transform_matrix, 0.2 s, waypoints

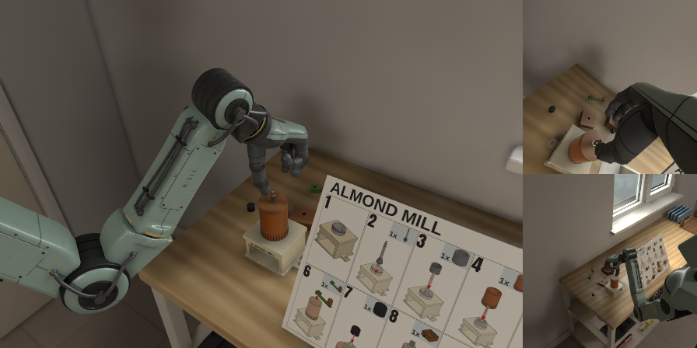R 593 -269 202, 0 -5 -100, 98 -18 1, 57, tips 20 19 149, 31 95 150, 8 95 150, -13 48 79. Camera 24 -589 727, 66 42 -62, 49 -87 -6
matrix: 0.181 0.984 -0.003 0.593 0.982 -0.181 -0.055 -0.269 -0.054 0.007 -0.998 0.202; gripper: 0.057; thumb: 0.020 0.019 0.149; index: 0.031 0.095 0.150; middle: 0.008 0.095 0.150; ring: -0.013 0.048 0.079

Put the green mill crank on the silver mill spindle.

matrix: 0.050 0.999 -0.003 0.636 0.993 -0.051 -0.106 -0.279 -0.106 0.002 -0.994 0.207; gripper: 0.055; thumb: 0.020 0.020 0.149; index: 0.031 0.094 0.150; middle: 0.008 0.094 0.150; ring: -0.013 0.048 0.080
